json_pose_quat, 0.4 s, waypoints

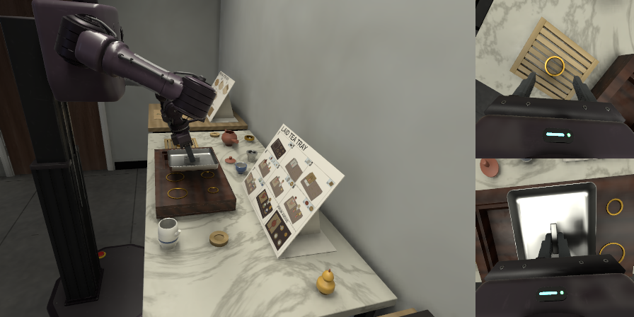R 363 -43 119, 31 0 -95, 0 -100 0, 12. L 335 325 95, 27 15 -95, 50 -87 0, 76. Base. Camera 238 -1038 596, 27 86 -43, 96 -27 7
{"right": {"position": [0.363, -0.043, 0.119], "rotation": [0.001, 0.988, -0.001, 0.155], "gripper": 0.012}, "left": {"position": [0.335, 0.325, 0.095], "rotation": [0.039, -0.955, -0.254, -0.150], "gripper": 0.076}, "base": [0.000, 0.000, 0.000]}

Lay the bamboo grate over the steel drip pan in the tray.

{"right": {"position": [0.351, 0.090, 0.098], "rotation": [-0.001, 0.988, -0.001, 0.155], "gripper": 0.000}, "left": {"rotation": [0.038, -0.955, -0.254, -0.150]}}
